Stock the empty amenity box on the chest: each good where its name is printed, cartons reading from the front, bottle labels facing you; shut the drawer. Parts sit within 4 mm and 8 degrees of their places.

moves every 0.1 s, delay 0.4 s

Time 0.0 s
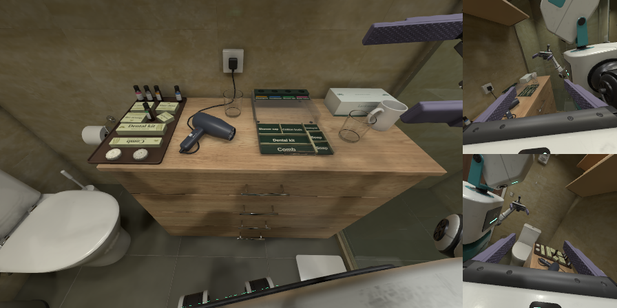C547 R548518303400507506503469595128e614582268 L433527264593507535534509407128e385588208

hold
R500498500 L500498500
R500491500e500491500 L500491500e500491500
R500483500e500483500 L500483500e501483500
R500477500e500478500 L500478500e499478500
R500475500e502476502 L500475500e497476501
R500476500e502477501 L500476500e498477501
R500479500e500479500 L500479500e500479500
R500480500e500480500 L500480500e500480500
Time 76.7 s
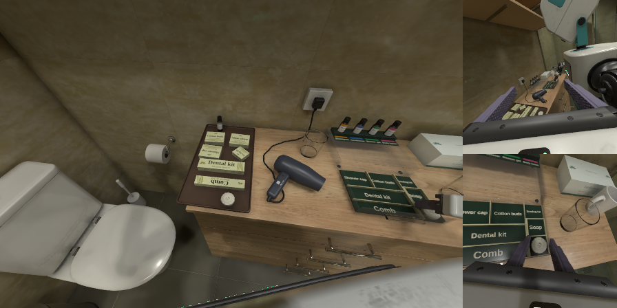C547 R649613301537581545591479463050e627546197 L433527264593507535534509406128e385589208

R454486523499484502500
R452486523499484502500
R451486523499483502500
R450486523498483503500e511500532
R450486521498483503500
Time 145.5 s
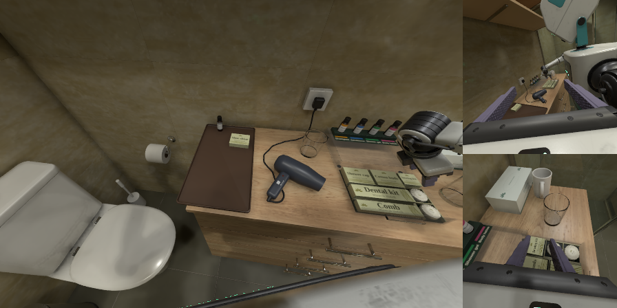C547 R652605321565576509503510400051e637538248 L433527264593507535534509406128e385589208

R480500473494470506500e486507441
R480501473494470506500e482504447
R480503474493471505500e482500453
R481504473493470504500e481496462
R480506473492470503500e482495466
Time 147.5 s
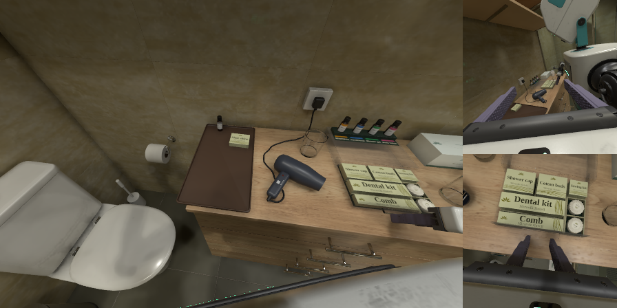C547 R626617296505591541599500487051e626543194 L433527264593507535534509406128e385588208

R505501541511500499500e508510522
R506501540510500499500e507511521
R505500534509500498500
R504500528508500498500
R503500520506500499500
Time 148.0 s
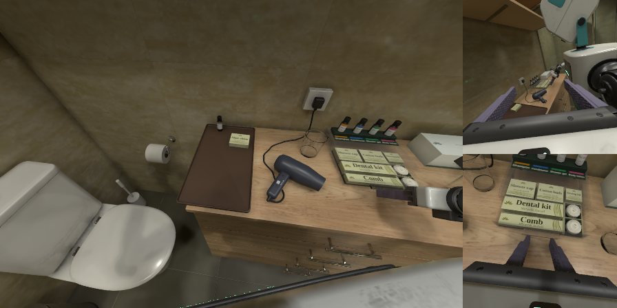C547 R629618315508582556599500487051e630548203 L433527264593507535534509406128e385588208

R502500514504500500500
R501500510
R501500507501500500500
R501499507
hold
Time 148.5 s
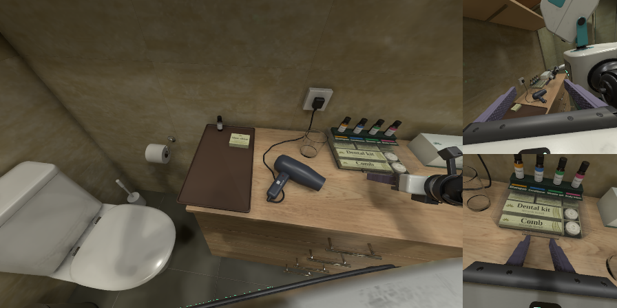C547 R631618331509573568599500487051e633552213 L433527264593507535534509406128e385589208

hold
hold
R499492501501500500540
R499485496500500500540
R498482487499500500540
R497480478499500500540
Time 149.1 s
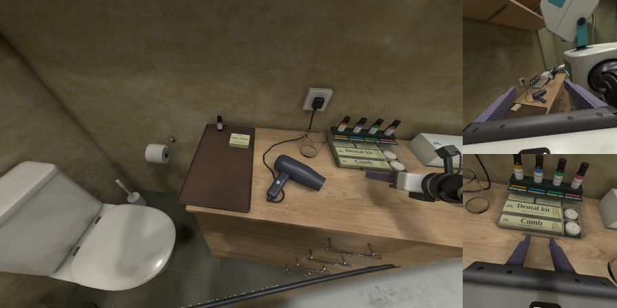C547 R631618332509573568599500487051e634552214 L433527264593507535534509406128e385589208

R496480471500500500540e487500468
R495481468500500500521e484500465
R496483470
R496486474
R497489479
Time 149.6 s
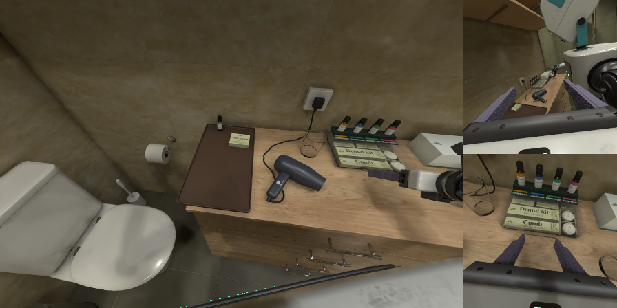C547 R630609326509573568599500487091e630551204 L433527264593507535534509406128e385589208

R498492485
R499497492
hold
R500500500
hold
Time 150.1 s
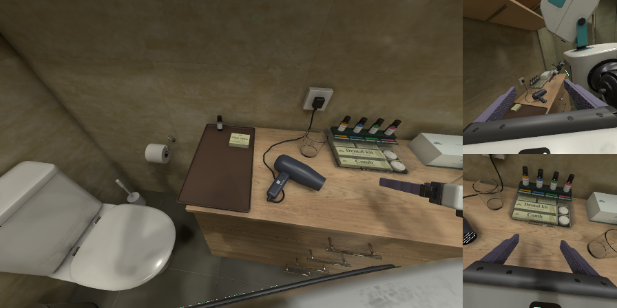C547 R628601312509573568599500487110e624548191 L433527264593507535534509406128e385588208

hold
hold
hold
hold
hold
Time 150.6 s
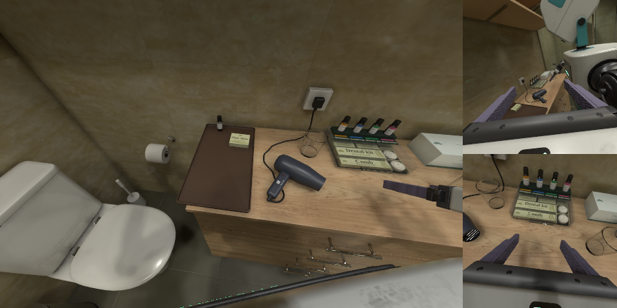C547 R628600310509573567599500487110e622547189 L433527264593507535534509406128e385588208

hold
hold
hold
hold
hold
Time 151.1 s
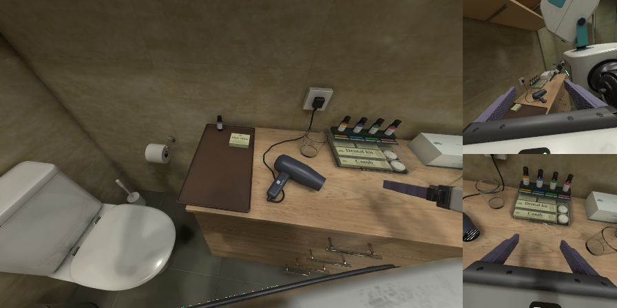C547 R628601310509573567599500487110e622547189 L433527264593507535534509406128e385588208

done
